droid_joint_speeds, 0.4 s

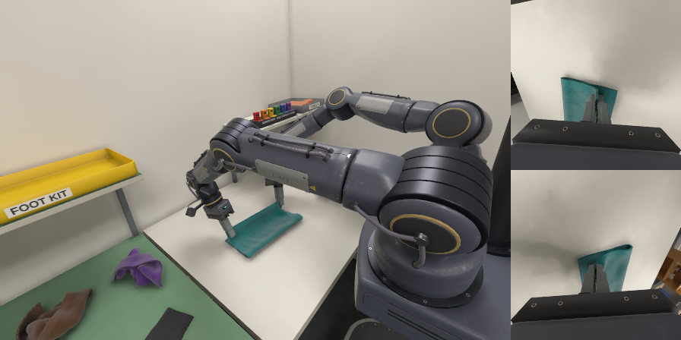R joints 12 80 20 53 -21 70 -72, 552 -109 44, -34 35 -87, -92 8 39, 2. L joints 2 83 2 40 -16 79 -85, 578 146 46, -37 -9 -92, 93 -8 -36, 3. Torso joints 551. Base. Camera 51 542 563, 63 -66 -41, -75 -66 -9

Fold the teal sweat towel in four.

[-0.02, 0.11, -0.01, -0.18, 0.01, 0.10, -0.02, 1.00, 0.01, 0.12, 0.00, -0.18, 0.00, 0.08, -0.03, 1.00, 0.000, 0.000, 0.000, 0.000]
